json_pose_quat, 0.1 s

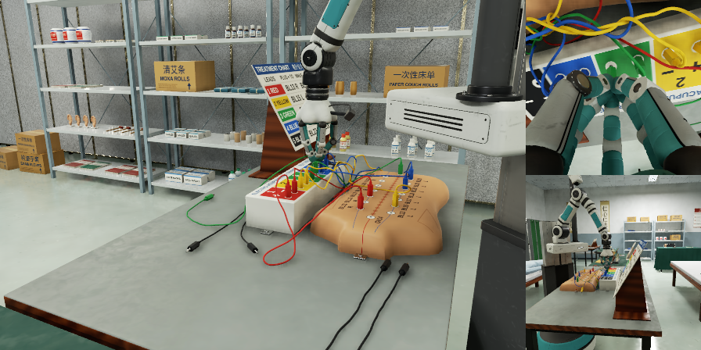R 437 236 137, 1 1 -100, 40 92 1, 3, tips 0 -12 147, 6 -3 146, 6 5 150, -7 5 150, -7 -3 146. Base. Camera -567 714 395, 91 -30 -27, -32 -95 -1
{"arm": {"position": [0.437, 0.236, 0.137], "rotation": [0.002, 0.202, 0.979, 0.004], "gripper": 0.003, "thumb": [0.000, -0.012, 0.147], "index": [0.006, -0.003, 0.146], "middle": [0.006, 0.005, 0.150], "ring": [-0.007, 0.005, 0.150], "little": [-0.007, -0.003, 0.146]}, "base": [0.000, 0.000, 0.000]}

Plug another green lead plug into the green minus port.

{"arm": {"position": [0.434, 0.229, 0.132], "rotation": [0.001, 0.202, 0.979, 0.001], "gripper": 0.000, "thumb": [0.000, -0.005, 0.143], "index": [-0.002, 0.000, 0.141], "middle": [-0.004, -0.005, 0.143], "ring": [0.003, -0.005, 0.143], "little": [0.000, 0.000, 0.141]}}
